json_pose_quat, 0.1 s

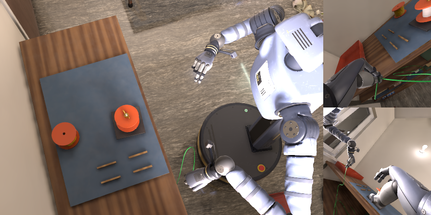R 328 -144 949, 52 67 -53, 33 42 85, 43, tips 15 18 124, 24 76 125, 6 75 125, -10 40 66, -21 39 59. L 441 293 911, 1 0 -100, -98 -17 -1, 0, tips 16 -44 125, 24 -51 126, 7 -48 126, -10 -43 56, -22 -42 51. Base. Camera 620 506 2355, -7 -36 -93, -99 15 1
{"right": {"position": [0.328, -0.144, 0.949], "rotation": [0.157, 0.286, 0.827, 0.458], "gripper": 0.043, "thumb": [0.015, 0.018, 0.124], "index": [0.024, 0.076, 0.125], "middle": [0.006, 0.075, 0.125], "ring": [-0.010, 0.040, 0.066], "little": [-0.021, 0.039, 0.059]}, "left": {"position": [0.441, 0.293, 0.911], "rotation": [0.004, -0.766, 0.643, -0.003], "gripper": 0.000, "thumb": [0.016, -0.044, 0.125], "index": [0.024, -0.051, 0.126], "middle": [0.007, -0.048, 0.126], "ring": [-0.010, -0.043, 0.056], "little": [-0.022, -0.042, 0.051]}, "base": [0.000, 0.000, 0.000]}

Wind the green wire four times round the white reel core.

{"right": {"position": [0.328, -0.144, 0.950], "thumb": [0.015, 0.017, 0.124], "index": [0.024, 0.076, 0.126]}, "left": {"position": [0.452, 0.302, 0.959], "rotation": [0.003, -0.761, 0.649, 0.002], "thumb": [0.018, -0.069, 0.115], "index": [0.020, -0.038, 0.121], "middle": [0.004, -0.036, 0.119], "little": [-0.021, -0.041, 0.051]}}
